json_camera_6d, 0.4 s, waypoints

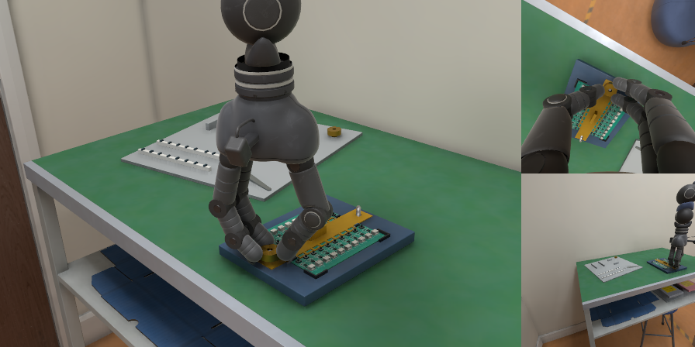R 13 78 709, 5 91 41, -90 -14 41, 12, tips 0 -17 176, 15 17 178, -15 16 178. Camera 1189, -5 -91 -41
{"arm": {"position": [0.013, 0.078, 0.709], "rotation": [-0.433, 0.393, -0.811, -0.900, -0.139, 0.413], "gripper": 0.012, "thumb": [0.000, -0.017, 0.176], "index": [0.015, 0.017, 0.178], "middle": [-0.015, 0.016, 0.178]}}

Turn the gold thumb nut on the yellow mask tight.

{"arm": {"position": [0.011, 0.079, 0.707], "rotation": [-0.949, 0.173, -0.262, -0.310, -0.378, 0.872], "gripper": 0.000, "thumb": [0.000, -0.012, 0.174], "index": [0.015, 0.012, 0.176], "middle": [-0.015, 0.012, 0.176]}}
